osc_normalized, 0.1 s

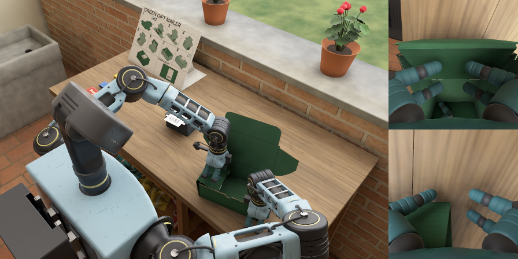R 474 -192 3, 5 -7 -100, -96 -27 -3, 43, tips 19 -30 114, 19 29 114, -19 29 113, -19 -29 113. L 487 15 72, 1 0 -100, 96 28 1, 29, tips 19 23 109, 19 -22 108, -19 -22 108, -19 22 108. Base. Camera -128 -483 1045, 52 51 -69, 70 -71 0

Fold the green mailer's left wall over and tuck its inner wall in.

[0.001, 0.002, 0.000, 0.000, 0.000, 0.000, 0.23, 0.000, 0.000, 0.000, 0.000, 0.000, 0.000, 0.000, 0.000, 0.000, 0.000, 0.000, 0.000, 0.000, 0.000, 0.000, 0.000, 0.000, 0.000, 0.38, 0.000, 0.000, 0.000, 0.000, 0.000, 0.000, 0.000, 0.000, 0.000, 0.000, 0.000, 0.000, 0.000, 0.000, 0.000]
